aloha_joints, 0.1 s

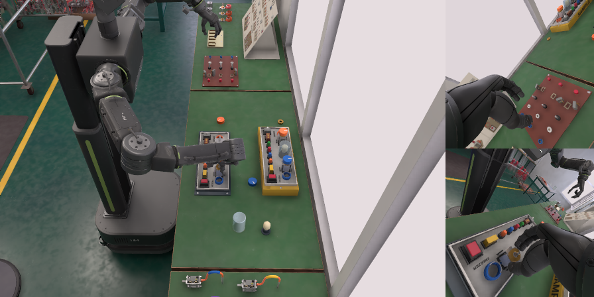R joints 87 68 -101 90 127 -78 -96, 442 -318 61, 0 0 -100, -34 94 0, 31, tips 13 17 105, 20 61 105, 5 61 105, -9 34 55, -18 34 49. L joints 129 102 -113 131 84 -70 17, 393 359 191, 0 0 -100, -97 26 0, 36, tips 13 -15 105, 20 -64 106, 6 -64 105, -9 -34 55, -18 -33 50. Torso joints 719. Base. Camera 451 -1184 1090, 0 68 -74, 100 1 1
[2.248, 1.784, -1.979, 2.291, 1.460, -1.229, 0.289, 0.45, 0.013, -0.015, 0.105, 0.020, -0.064, 0.106, 0.006, -0.064, 0.105, -0.009, -0.034, 0.055, -0.018, -0.033, 0.050, 1.523, 1.184, -1.761, 1.563, 2.216, -1.363, -1.683, 0.38, 0.013, 0.017, 0.105, 0.020, 0.061, 0.105, 0.005, 0.061, 0.105, -0.009, 0.034, 0.055, -0.018, 0.034, 0.049, 0.719, 0.000, 0.000, 0.000]

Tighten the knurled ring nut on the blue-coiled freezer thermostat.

[2.248, 1.785, -1.978, 2.292, 1.460, -1.230, 0.289, 0.45, 0.012, -0.014, 0.105, 0.020, -0.064, 0.106, 0.006, -0.064, 0.105, -0.009, -0.034, 0.055, -0.018, -0.033, 0.050, 1.524, 1.189, -1.761, 1.565, 2.217, -1.361, -1.678, 0.27, 0.013, 0.022, 0.105, 0.020, 0.057, 0.105, 0.005, 0.056, 0.105, -0.009, 0.034, 0.055, -0.017, 0.033, 0.050, 0.719, 0.000, 0.000, 0.000]
